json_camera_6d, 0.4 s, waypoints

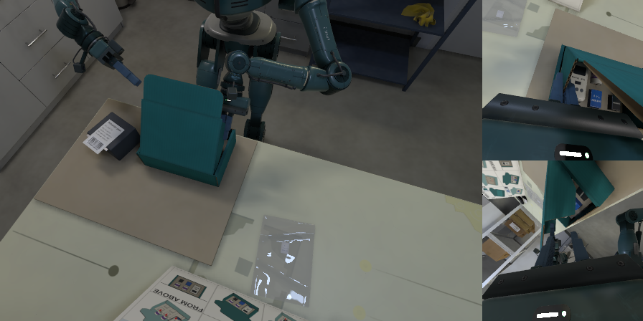R -312 -235 774, 70 65 30, -21 -21 95, 32. L -53 -77 790, -20 92 32, -96 -25 11, 3. Base. Camera 810, -1 -46 -89
{"right": {"position": [-0.312, -0.235, 0.774], "rotation": [-0.685, 0.728, 0.007, -0.211, -0.208, 0.955], "gripper": 0.032}, "left": {"position": [-0.053, -0.077, 0.790], "rotation": [-0.185, 0.290, -0.939, -0.962, -0.249, 0.113], "gripper": 0.003}, "base": [0.000, 0.000, 0.000]}

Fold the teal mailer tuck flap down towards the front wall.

{"right": {"position": [-0.303, -0.246, 0.737], "rotation": [-0.468, 0.799, 0.377, 0.175, -0.335, 0.926], "gripper": 0.032}, "left": {"position": [-0.053, -0.076, 0.790], "rotation": [-0.187, 0.294, -0.937, -0.962, -0.248, 0.114], "gripper": 0.005}, "base": [0.000, 0.000, 0.000]}
